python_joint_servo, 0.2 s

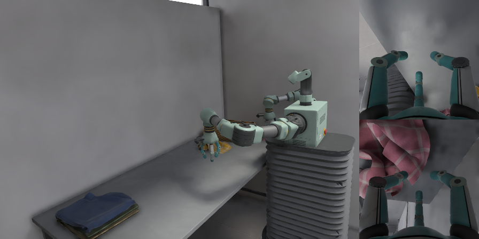R joints 119 75 -123 113 -123 104 -75, 396 -451 851, 0 -12 -99, -19 -97 11, 54, tips 0 -35 147, 30 17 147, -30 17 147. L joints 117 77 -106 107 -123 121 0, 400 452 930, 0 0 -100, 98 20 0, 55, tips 0 35 147, 31 -18 146, -31 -18 146. Torso joints 254. Base. Camera -355 1604 1492, 62 -75 -24, -78 -62 -8
right.servo_j([2.076, 1.304, -2.155, 1.979, -2.153, 1.817, -1.304])
right.gripper.move(0.054)
right.move_thumb(0.000, -0.035, 0.147)
right.move_index(0.030, 0.017, 0.147)
right.move_middle(-0.030, 0.017, 0.147)
left.servo_j([2.049, 1.336, -1.852, 1.869, -2.141, 2.118, 0.000])
left.gripper.move(0.055)
left.move_thumb(0.000, 0.035, 0.147)
left.move_index(0.031, -0.018, 0.146)
left.move_middle(-0.031, -0.018, 0.146)
torso.move(0.254)
base.move(0.000, 0.000, 0.000)

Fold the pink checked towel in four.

right.servo_j([2.043, 1.302, -2.148, 1.977, -2.159, 1.792, -1.225])
right.move_middle(-0.031, 0.017, 0.147)
left.move_thumb(0.000, 0.036, 0.147)
